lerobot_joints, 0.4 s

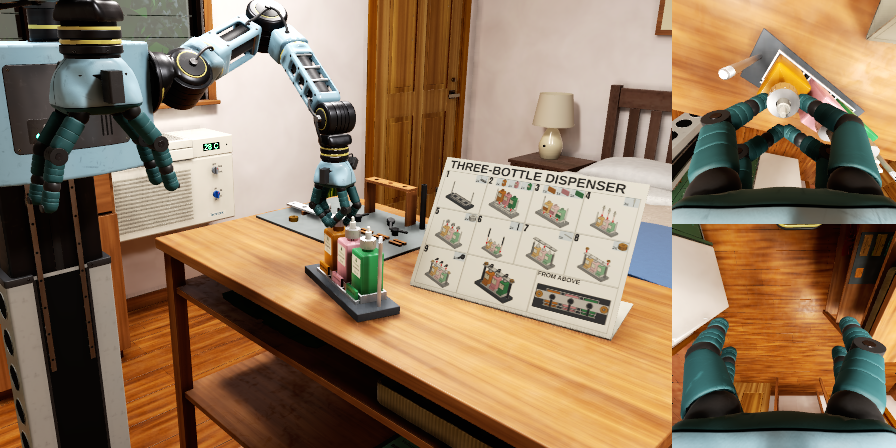R joints 114 21 -101 64 -69 98 133, 555 -125 382, 0 0 -100, 0 100 0, 112, tips 19 -66 131, 19 66 131, -19 66 131, -19 -66 131. L joints 38 121 -70 127 -85 54 26, 256 476 147, 0 0 -100, 96 29 0, 24, tips 18 19 130, 19 -21 131, -19 -5 126, -19 5 126. Torso joints 797. Base. Camera 1196 -376 548, -70 64 -31, 67 74 1
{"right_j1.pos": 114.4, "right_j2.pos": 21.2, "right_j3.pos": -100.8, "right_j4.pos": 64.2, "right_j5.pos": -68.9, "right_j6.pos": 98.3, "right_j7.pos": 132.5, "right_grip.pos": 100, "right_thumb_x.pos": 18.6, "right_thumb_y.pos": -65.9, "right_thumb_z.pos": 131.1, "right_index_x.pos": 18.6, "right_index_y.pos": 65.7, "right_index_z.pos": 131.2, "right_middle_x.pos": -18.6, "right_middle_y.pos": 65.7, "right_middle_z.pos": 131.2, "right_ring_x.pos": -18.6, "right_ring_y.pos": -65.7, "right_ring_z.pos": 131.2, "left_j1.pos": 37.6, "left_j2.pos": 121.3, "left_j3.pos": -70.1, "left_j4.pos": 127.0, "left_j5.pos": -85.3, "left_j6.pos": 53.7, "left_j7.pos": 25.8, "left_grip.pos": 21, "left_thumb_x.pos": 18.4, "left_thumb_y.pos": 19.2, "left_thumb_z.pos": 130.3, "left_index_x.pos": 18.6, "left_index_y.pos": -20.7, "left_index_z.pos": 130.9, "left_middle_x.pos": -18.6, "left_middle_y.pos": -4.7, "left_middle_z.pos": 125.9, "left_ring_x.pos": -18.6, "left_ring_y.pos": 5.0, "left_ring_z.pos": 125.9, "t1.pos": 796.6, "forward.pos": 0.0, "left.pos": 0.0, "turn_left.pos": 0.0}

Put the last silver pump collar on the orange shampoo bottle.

{"right_j1.pos": 114.4, "right_j2.pos": 21.1, "right_j3.pos": -100.8, "right_j4.pos": 64.1, "right_j5.pos": -68.9, "right_j6.pos": 98.4, "right_j7.pos": 132.5, "right_grip.pos": 100, "right_thumb_x.pos": 18.6, "right_thumb_y.pos": -65.8, "right_thumb_z.pos": 131.2, "right_index_x.pos": 18.6, "right_index_y.pos": 65.7, "right_index_z.pos": 131.2, "right_middle_x.pos": -18.6, "right_middle_y.pos": 65.7, "right_middle_z.pos": 131.2, "right_ring_x.pos": -18.6, "right_ring_y.pos": -65.7, "right_ring_z.pos": 131.2, "left_j1.pos": 39.4, "left_j2.pos": 123.3, "left_j3.pos": -72.8, "left_j4.pos": 128.6, "left_j5.pos": -85.8, "left_j6.pos": 53.3, "left_j7.pos": -16.2, "left_grip.pos": 8, "left_thumb_x.pos": 18.7, "left_thumb_y.pos": -10.8, "left_thumb_z.pos": 115.0, "left_index_x.pos": 18.6, "left_index_y.pos": 24.1, "left_index_z.pos": 101.4, "left_middle_x.pos": -18.6, "left_middle_y.pos": 21.4, "left_middle_z.pos": 106.6, "left_ring_x.pos": -18.6, "left_ring_y.pos": -21.4, "left_ring_z.pos": 106.7, "t1.pos": 796.0, "forward.pos": -0.1, "left.pos": 0.0, "turn_left.pos": 0.0}
